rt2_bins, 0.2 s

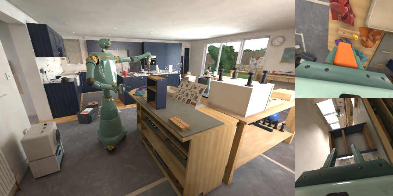R 488 -206 1063, 100 -1 0, 0 0 -100, 46. L 437 645 1251, 1 1 -100, 66 -75 0, 42. Base. Camera 1155 -1452 1431, -32 89 -32, 94 33 -1

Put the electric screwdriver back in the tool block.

0 128 128 115 128 128 128 149 129 128 115 128 128 128 181 128 128 128
